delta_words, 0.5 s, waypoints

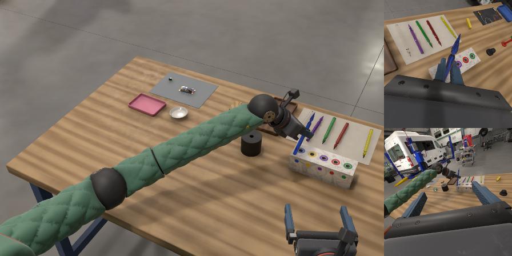R 240 778 607, 4 7 100, 100 4 -5, 110. L 328 936 1040, 74 65 20, 33 -9 -94, 12. Camera 1077, -3 66 76, 100 4 0

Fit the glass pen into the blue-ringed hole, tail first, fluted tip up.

R away 1 tipaway 0 L left 2 down 22 away 2 tipaway 0 close 4
